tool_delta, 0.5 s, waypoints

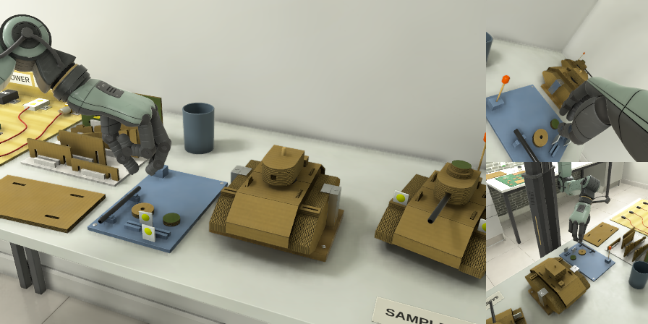R -165 398 744, 17 99 -3, 99 -17 -2, 14, tips 20 39 148, 31 73 151, 8 72 150, -13 48 79. Camera 1354, 1 47 88, 100 -2 0

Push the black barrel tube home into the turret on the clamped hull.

R503441533496495537501t500500501i500500499m500501500r500500501
